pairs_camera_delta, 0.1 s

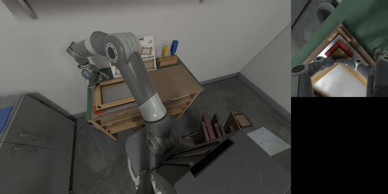R -392 -107 790, 0 55 83, 49 -72 48, 23, tips 0 -26 158, 30 99 175, 0 20 160, -30 95 176. Base. Head -29 56. Camera 664, 0 -56 -83

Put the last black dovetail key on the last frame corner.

position x=+0 y=+3 z=+4 rotation rx=-0.1 ry=+0.0 rz=+0.0 grip=-15 thumb thumb_x=+0 thumb_y=+4 thumb_z=-2 index index_x=+0 index_y=+0 index_z=+0 middle middle_x=+0 middle_y=-5 middle_z=-2 ring ring_x=+0 ring_y=+0 ring_z=+0 | base forward=+0 left=+0 turn_left=+0.0 | head pan=+0.0 tilt=-0.1
